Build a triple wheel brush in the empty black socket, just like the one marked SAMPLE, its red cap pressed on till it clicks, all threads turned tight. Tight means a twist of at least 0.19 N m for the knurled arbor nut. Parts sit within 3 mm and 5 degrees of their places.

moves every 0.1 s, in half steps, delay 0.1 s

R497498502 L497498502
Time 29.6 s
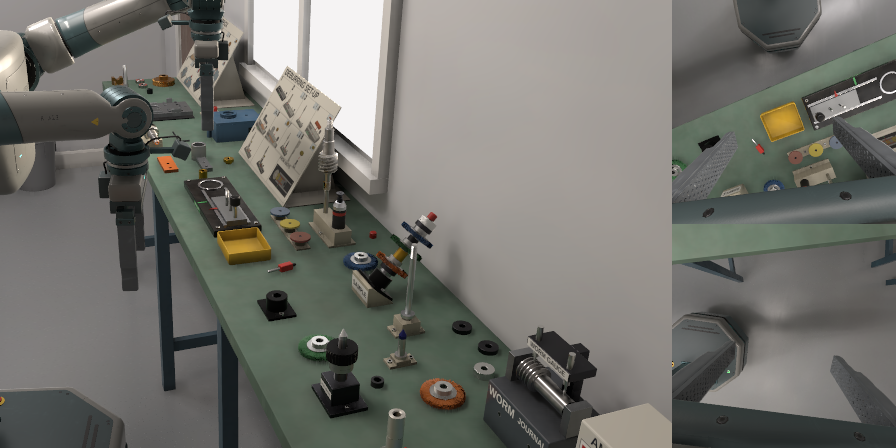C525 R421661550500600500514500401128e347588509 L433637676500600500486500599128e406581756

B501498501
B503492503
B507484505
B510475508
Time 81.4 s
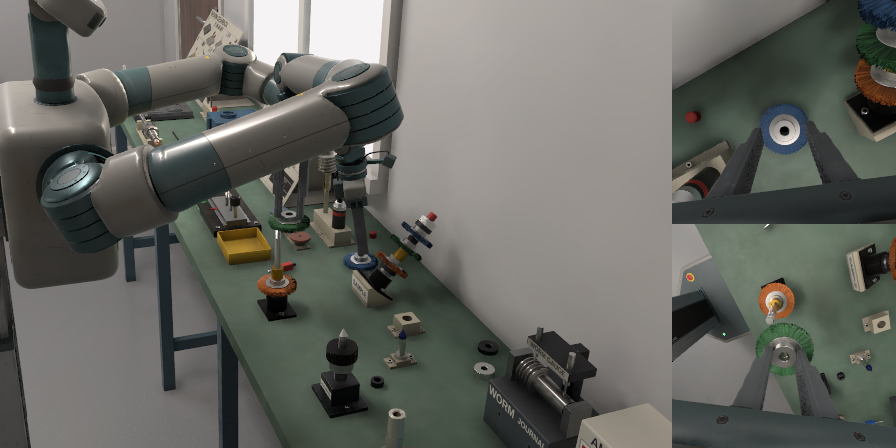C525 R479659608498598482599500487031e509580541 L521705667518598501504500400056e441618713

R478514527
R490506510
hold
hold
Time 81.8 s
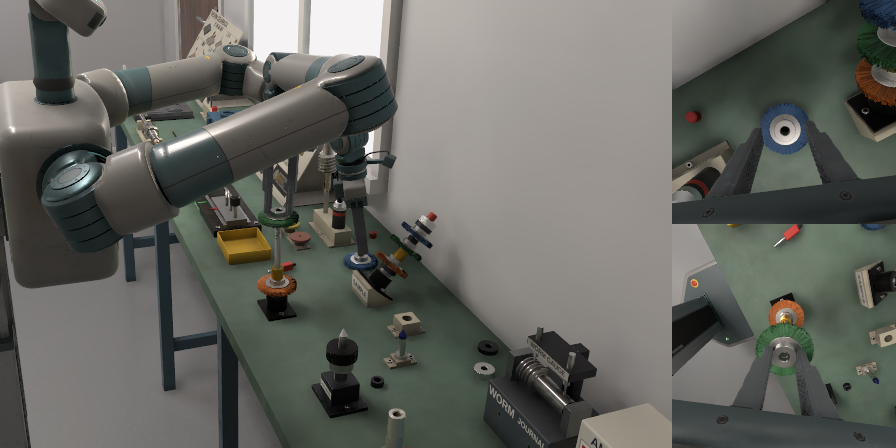C525 R477661612498598483599500487031e508581545 L521705667518598501504500400056e441618713

hold
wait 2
R499500498
R499502498
R499504498
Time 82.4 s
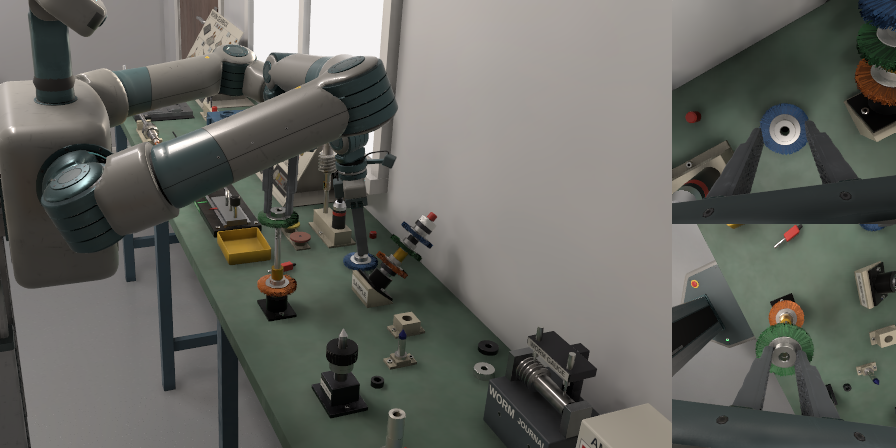C525 R477661612498598483599500487031e508581545 L521705667518598501504500400056e441618713

R499508498
R499510498
R498512497
R496512498
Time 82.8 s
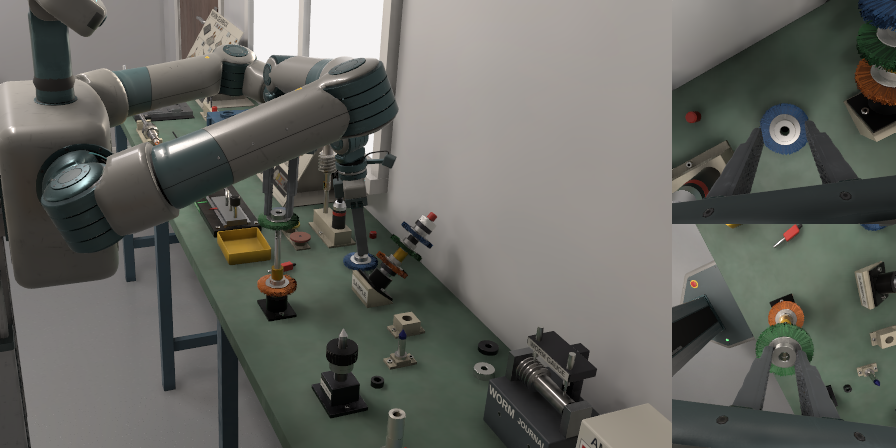C525 R477663612498598483599500487031e509582546 L521705667518598501504500400056e441618713

R496510498
hold
hold
hold
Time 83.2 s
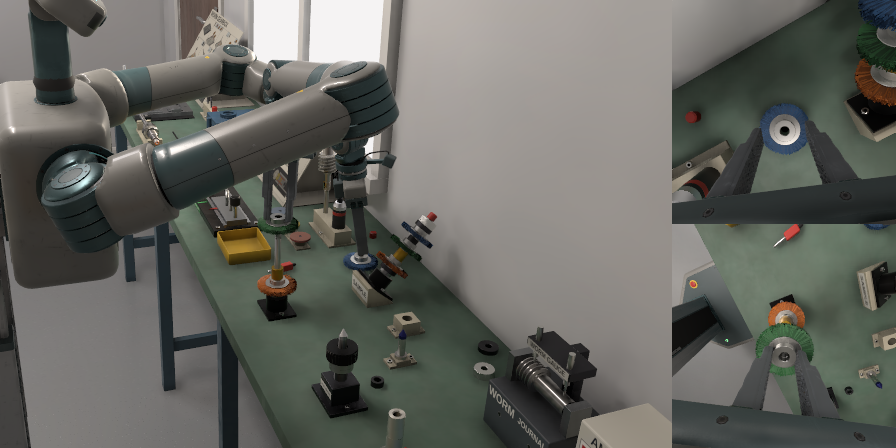C525 R477664612498598483599500487031e509583546 L521705667518598501504500400056e441618713

hold
hold
hold
R499498496
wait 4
R499520498
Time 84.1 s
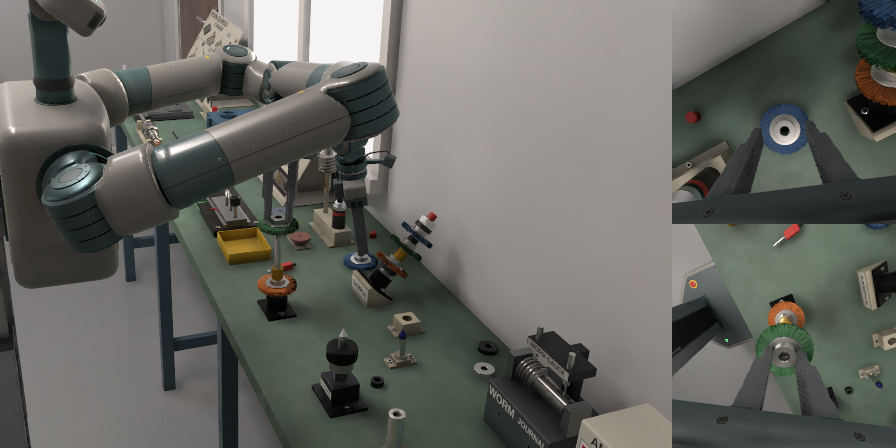C525 R477665611498598483599500487031e509583546 L521705667518598501504500400056e441618713

R499546498
R499578498
R499594498e516556518
R499592498
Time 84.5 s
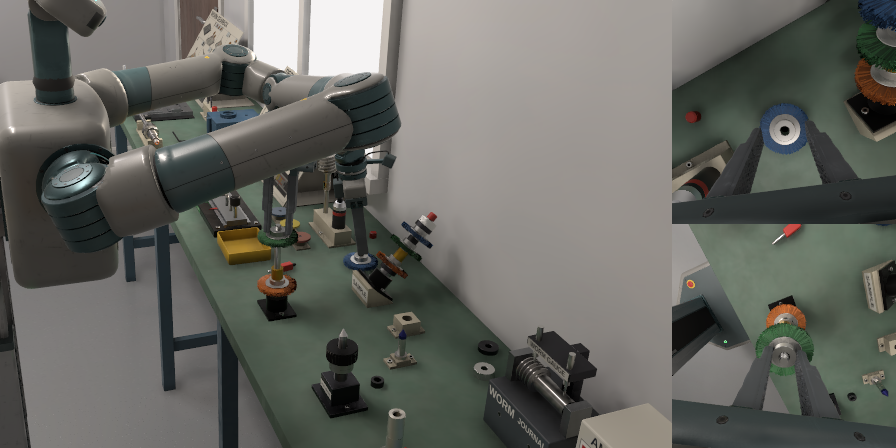C525 R477676612497598482599500487031e511589548 L521705667518598501504500400056e441618713

R499578498
R496550498
R496526498502500499526
hold
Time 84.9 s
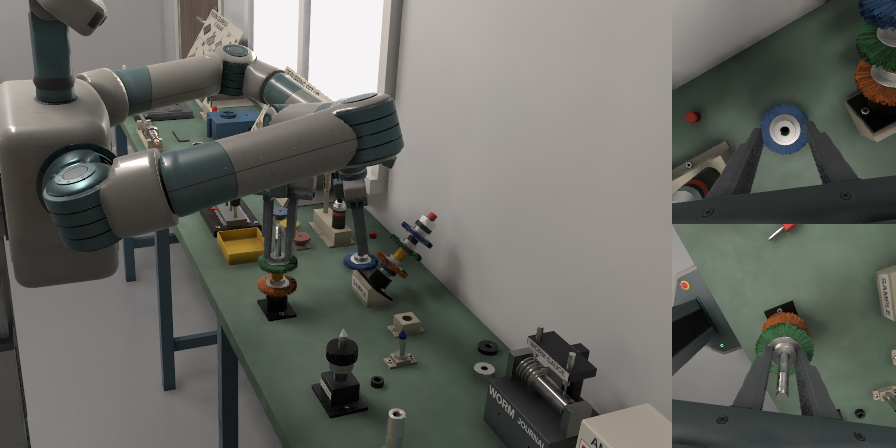C525 R477686612498598483599500487057e513596550 L521705667518598501504500400056e441618713

hold
hold
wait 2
R503492478500502500500
R508484454500506500500
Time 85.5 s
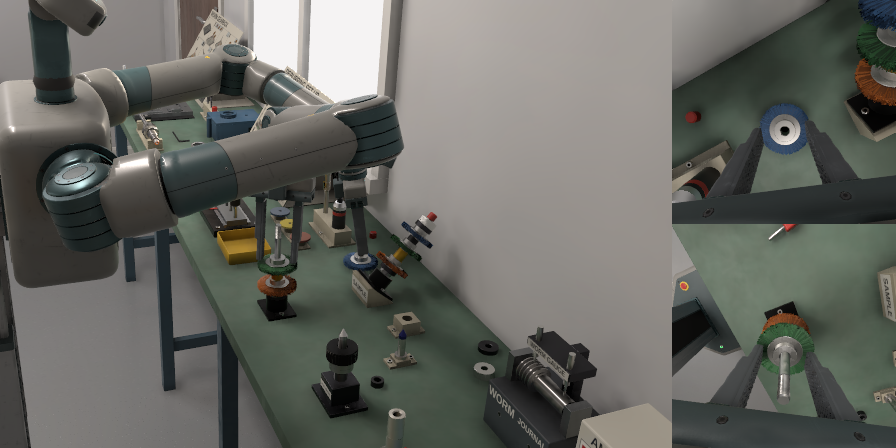C525 R477686611498598483599500487057e513596549 L521705667518598501504500400056e441618713

R520478420500514500500
R530476397500518500500e512484386
R544482382500524500500e509490366
R554490382500526500492e505498356
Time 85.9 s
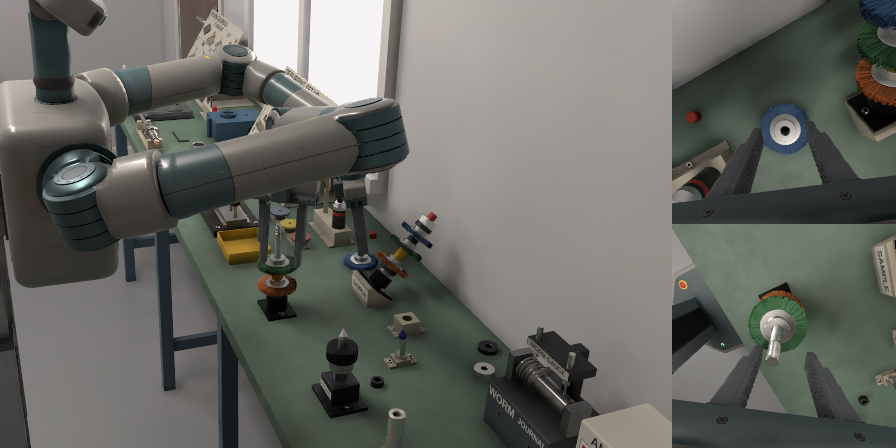C525 R481683596496599484597500478057e514593531 L521705667518598501504500400056e441618713

R565504386498530501500e502514359
R574516392498530501500e496524365
R580528400498532501500
R586536408499532498500
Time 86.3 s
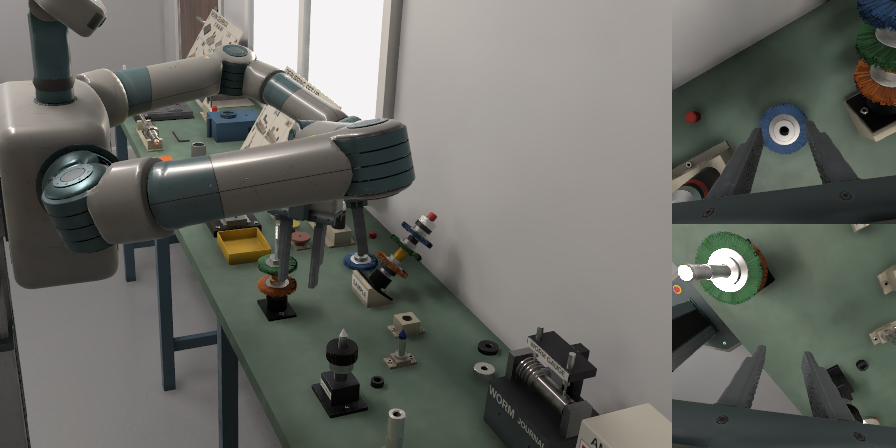C525 R492684579493599484593501463049e514596507 L521705667518598501504500400056e441618713

R589546416499532498500
R592552423499532498500
R592560429499532498500e488544431
R592562433499534498500e489540446
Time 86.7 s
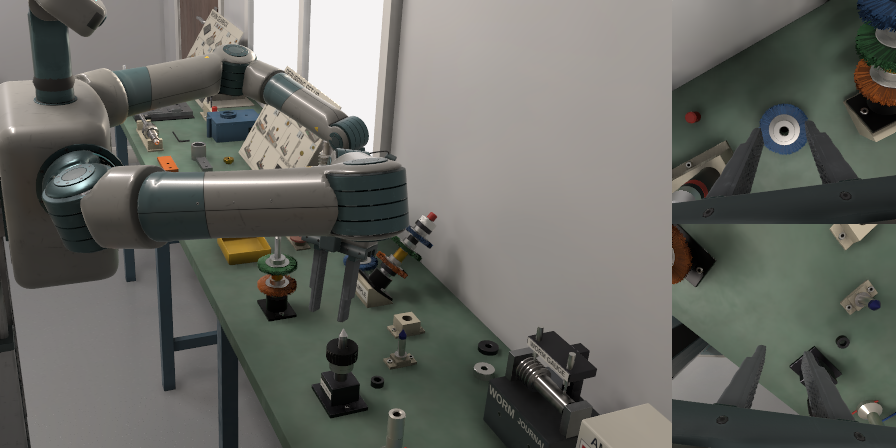C525 R507692565490598486584501446049e511604491 L521705667518598501504500400056e441618713

R586564441499532498500
R579560448499530498500
R561552462499522498500
R544538472500516497500
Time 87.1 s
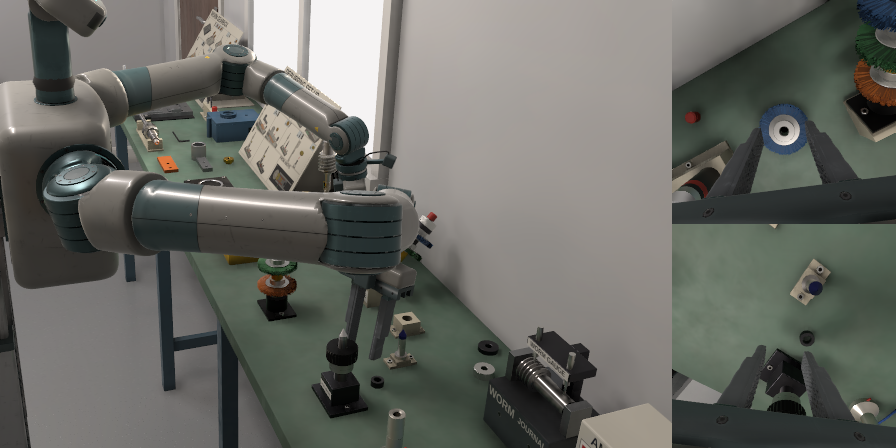C525 R522704554487598488572501431049e510610484 L522705667518598501504500400056e441618713

R524522485500510497500
R510508493
hold
hold
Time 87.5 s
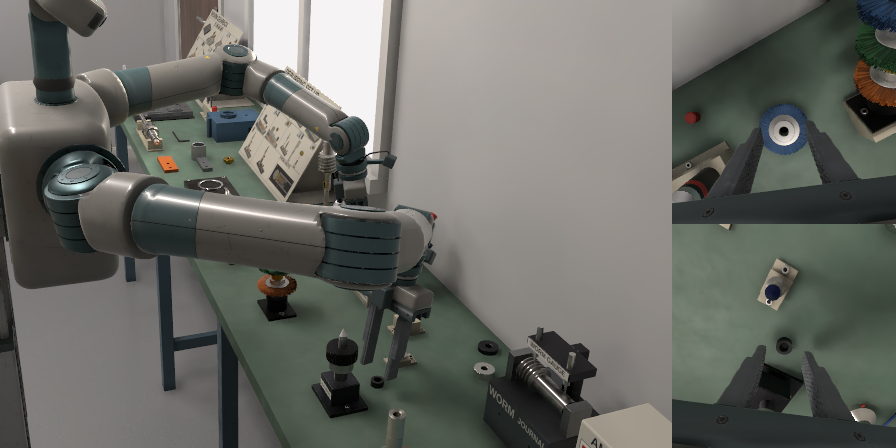C525 R526708552487598488568500427049e510612483 L522705667518598501504500400056e441618713

hold
R498498501
R498500501
R497508502
R497516502
R496524501
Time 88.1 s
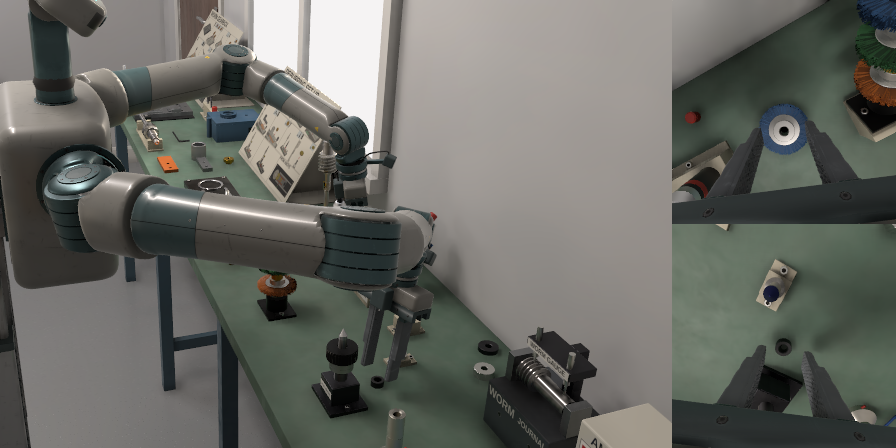C525 R526709552487598488568500427049e510613484 L521705667518598501504500400056e441618713

R496528501
R496524501
R498518501
R498510501
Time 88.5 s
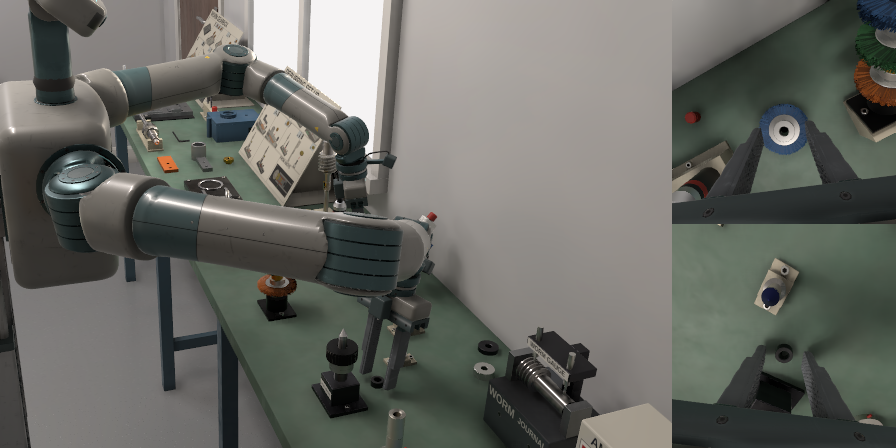C525 R526714552487598488568500427049e510615484 L522705667518598501504500400056e441618713

hold
hold
hold
R497498500500500500460
R497498500500500500460
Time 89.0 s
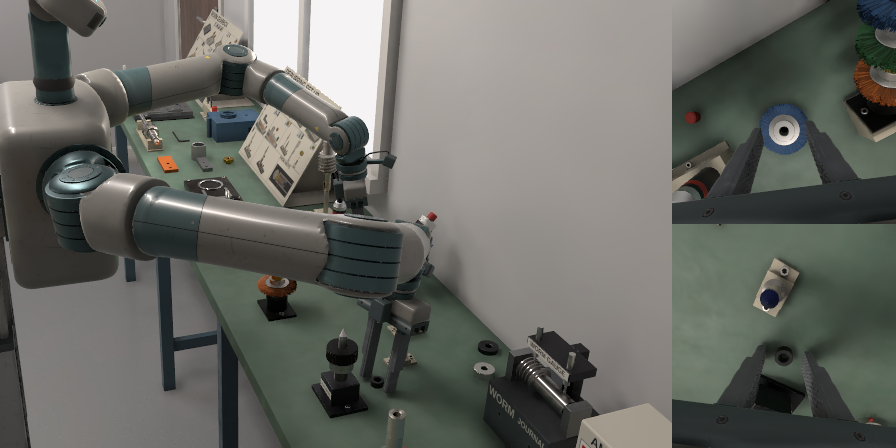C525 R526714552487599488568500427049e510616484 L522705667518598501504500400056e441618713

R497498500500500500460
R498498501500500500477
hold
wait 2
R497498500
